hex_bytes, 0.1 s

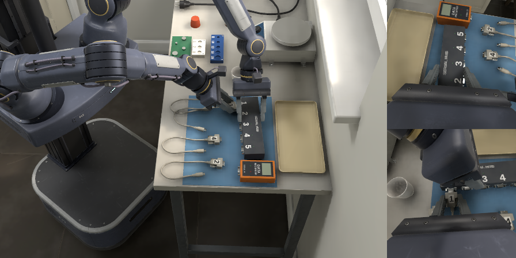R 76 1164 946, 64 77 1, 2 0 -100, 30. L 140 1152 884, 1 82 -57, -100 0 -1, 60. Base. Camera 1189, -3 81 59, 100 3 0

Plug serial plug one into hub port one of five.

8227FE81B800800800FFF8048198028008057CF8C4800800800
